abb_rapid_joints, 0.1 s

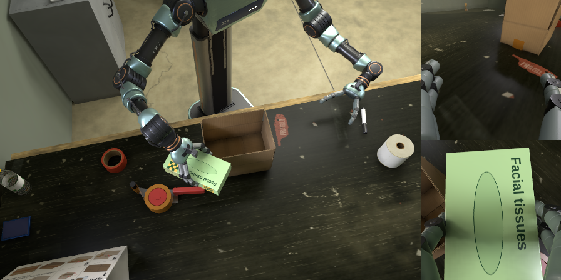R joints 21 62 91 80 -84 64, 557 -470 261, 44 32 -84, 51 -86 -6, 103, tips 0 -61 146, 12 59 147, -12 59 147. L joints 31 18 48 92 -88 -9, 598 181 103, 20 -95 -24, -98 -20 1, 126, tips 0 76 145, 12 -74 147, -12 -74 147. Torso joints 761. Base. Camera 991 -645 1318, -42 22 -88, 54 84 -5
T_ROB_R: MoveAbsJ [20.7,61.8,90.7,80.3,-83.6,63.6], vmax, fine, tool0;
T_ROB_R: g_MoveTo 103.0;
T_ROB_R: Set_thumb [0.0,-61.1,145.9];
T_ROB_R: Set_index [11.5,59.0,147.0];
T_ROB_R: Set_middle [-11.5,59.1,146.9];
T_ROB_L: MoveAbsJ [30.6,17.5,48.0,91.6,-87.8,-9.3], vmax, fine, tool0;
T_ROB_L: g_MoveTo 126.1;
T_ROB_L: Set_thumb [0.0,75.5,145.2];
T_ROB_L: Set_index [11.5,-73.8,146.6];
T_ROB_L: Set_middle [-11.5,-73.7,146.6];
Set_torso [761.3];
Set_base [0.0,0.0,0.0];

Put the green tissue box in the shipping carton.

T_ROB_R: MoveAbsJ [23.2,57.7,95.9,79.4,-89.6,63.9], vmax, fine, tool0;
T_ROB_R: g_MoveTo 88.2;
T_ROB_R: Set_thumb [0.0,-39.9,147.0];
T_ROB_R: Set_index [11.5,42.5,148.0];
T_ROB_R: Set_middle [-11.5,41.6,147.8];
T_ROB_L: MoveAbsJ [30.8,18.1,46.4,94.6,-91.1,-11.9], vmax, fine, tool0;
T_ROB_L: Set_thumb [0.0,75.1,145.2];
T_ROB_L: Set_index [11.5,-74.1,146.4];
T_ROB_L: Set_middle [-11.5,-73.3,147.1];
Set_base [-0.1,0.0,0.0];
